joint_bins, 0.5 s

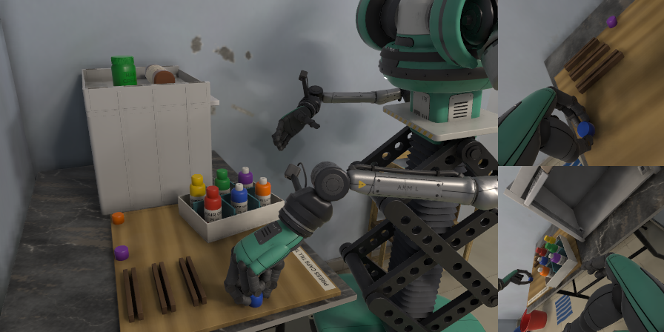R joints -34 17 19 127 90 -61 22, 305 -161 834, -4 98 -20, 93 -3 -37, 96, tips 15 -12 123, 21 106 124, 4 106 125, -13 107 122, -28 104 102. L joints -2 42 0 105 28 -57 23, 475 383 729, 0 0 -100, -99 -17 0, 19, tips 15 -30 124, 24 -63 125, 6 -63 125, -10 -40 61, -21 -39 56. Torso joints 235. Base. Camera 528 879 1146, -8 -93 -37, -100 8 1

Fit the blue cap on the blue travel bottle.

128 128 128 128 128 128 128 255 128 128 128 128 128 128 128 128 128 128 128 128 128 128 128 128 132 133 137 132 119 130 10 127 129 128 128 128 128 128 128 128 128 127 125 127 127 125 128 128 128 128
